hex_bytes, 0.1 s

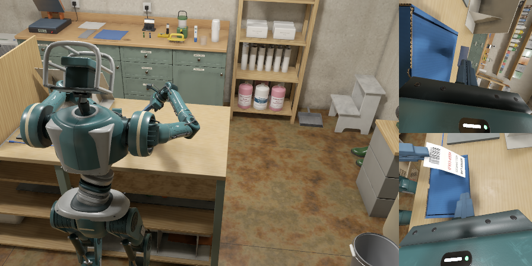R -278 994 1678, -72 70 -1, -5 -5 100, 0. L -404 978 1588, -20 43 88, 3 -90 44, 0. Base. Camera 1156, 2 56 83, 100 -3 0

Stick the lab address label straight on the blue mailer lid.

80080180080E8047FFFFF7327977C6800800800FFF800800800
